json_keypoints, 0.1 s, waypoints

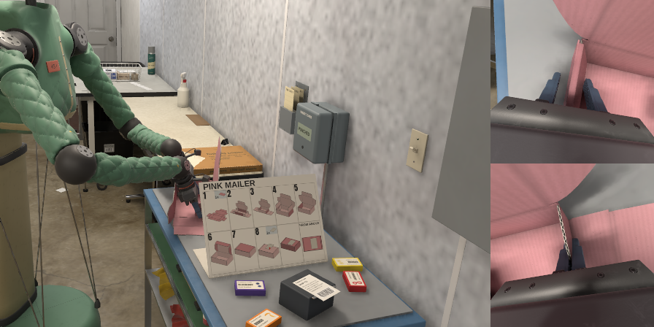R 740 -61 26, 41 9 -91, 23 -97 0, 2. L 683 154 44, 56 13 -82, 23 -97 0, 44. Base. Camera 1149 -1908 893, -12 94 -33, 99 15 6
{"right": {"points": [690.9, -72.7, 134.8, 737.7, -50.3, 26.0, 742.8, -72.2, 26.0]}, "left": {"points": [615.3, 138.1, 141.8, 689.9, 123.0, 43.7, 675.3, 185.0, 43.7]}, "base": [0.0, 0.0, 0.000]}

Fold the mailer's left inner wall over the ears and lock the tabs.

{"right": {"points": [692.6, -72.0, 127.6, 737.9, -51.4, 17.9, 742.6, -71.0, 18.0]}, "left": {"points": [615.3, 138.9, 142.0, 685.3, 142.4, 43.8, 679.9, 165.6, 43.6]}, "base": [0.1, 0.0, -0.001]}
